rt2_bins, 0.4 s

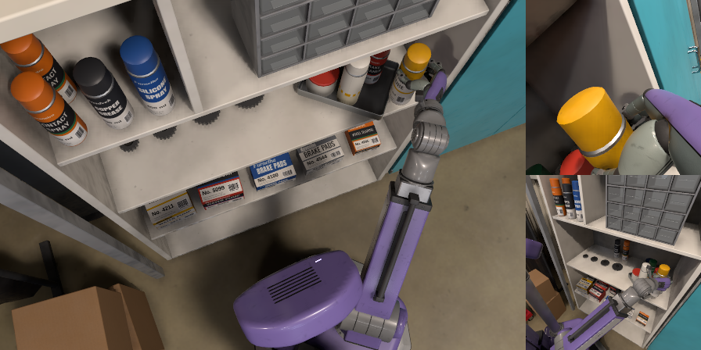R 634 151 261, 50 75 -43, 83 -56 0, 54, tips 14 13 122, 21 84 123, 4 82 123, -13 82 119, -28 80 106. Camera -100 214 1513, 25 13 -96, 41 -91 -1

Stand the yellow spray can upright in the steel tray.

0 145 117 108 129 127 169 148 128 128 128 128 128 128 128 128 128 128 128 128 128 128 128
